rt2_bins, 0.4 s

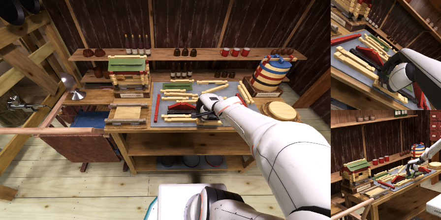R 500 -42 63, 18 0 -98, 98 0 18, 26, tips 21 43 176, 33 90 178, 9 90 178, -14 57 93, -30 55 84. Base. Camera 20 156 634, 67 -1 -74, -1 -100 0

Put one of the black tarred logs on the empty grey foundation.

0 127 85 145 128 139 126 208 128 128 128 128 127 128 128 127 128 128 128 128 128 128 128 128 128 128
